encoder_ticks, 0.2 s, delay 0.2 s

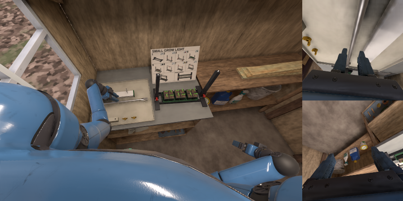R joints 54 -8 131 18 -103 -37, 333 -452 179, 42 -7 -91, 17 98 0, 94. L joints 40 19 77 30 -103 -101, 485 417 76, 20 -46 -87, 92 40 0, 30. Torso joints 742. Base. Camera 96 19 852, 49 14 -86, 27 -96 0
2662,1953,3538,2248,873,1628,94,2504,2260,2927,2384,872,893,30,742,0,0,2048

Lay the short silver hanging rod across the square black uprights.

2661,1954,3537,2248,873,1628,94,2487,2262,2884,2382,913,882,30,742,0,0,2048
